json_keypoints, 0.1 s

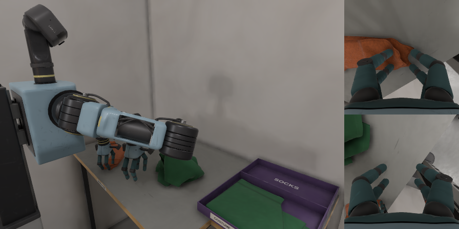R 289 -139 116, 0 0 -100, -91 -42 0, 59, tips 19 -38 131, 19 37 131, -19 37 131, -19 -37 131. L 302 171 21, 7 6 -100, -77 -64 -9, 34, tips 19 25 131, 19 -25 131, -19 -25 131, -19 25 131. Base. Camera -105 -785 574, 66 70 -27, 72 -69 -3
{"right": {"points": [288.5, -140.0, 235.6, 324.4, -122.9, 115.8, 252.9, -156.0, 115.5], "thumb": [18.8, -37.5, 131.0], "index": [18.6, 37.3, 131.2], "middle": [-18.6, 37.4, 131.0], "ring": [-18.6, -37.4, 131.1]}, "left": {"points": [294.3, 164.5, 140.2, 281.5, 154.0, 18.2, 323.1, 188.6, 23.0], "thumb": [18.9, 25.4, 131.3], "index": [18.6, -25.2, 131.5], "middle": [-18.6, -25.2, 131.4], "ring": [-18.6, 25.5, 131.2]}, "base": [0.0, 0.0, 0.000]}

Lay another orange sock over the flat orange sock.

{"right": {"points": [288.2, -140.0, 235.6, 324.4, -122.9, 115.7, 252.4, -156.1, 115.5], "thumb": [18.8, -37.4, 131.1], "index": [18.6, 37.7, 131.2], "middle": [-18.6, 37.5, 131.1], "ring": [-18.6, -37.1, 131.1]}, "left": {"points": [294.9, 163.5, 135.8, 282.0, 153.1, 13.8, 323.6, 187.6, 18.6], "thumb": [18.9, 25.5, 131.3], "index": [18.6, -25.3, 131.5], "middle": [-18.6, -25.0, 131.4], "ring": [-18.6, 25.4, 131.2]}, "base": [0.0, 0.1, 0.000]}
